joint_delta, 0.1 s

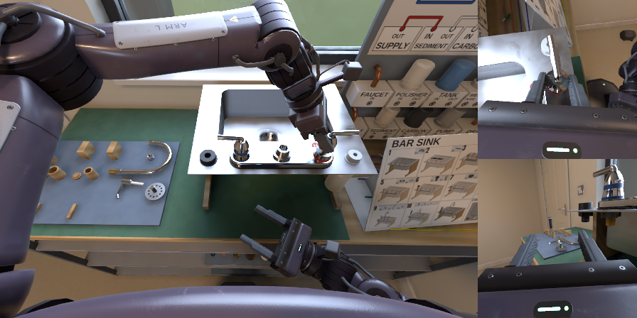R joints -32 59 -35 129 6 33 20, 290 -34 184, 46 86 19, 88 -47 0, 66. L joints 106 4 -96 82 -50 29 78, 448 -207 291, -14 -57 -81, -97 24 0, 35. Torso joints 765. Base. Head 0 53. Camera 129 -2 647, 60 0 -80, 0 -100 0

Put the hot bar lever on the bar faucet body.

R500500500500500500500500 L498503495504508500499490 B500500500
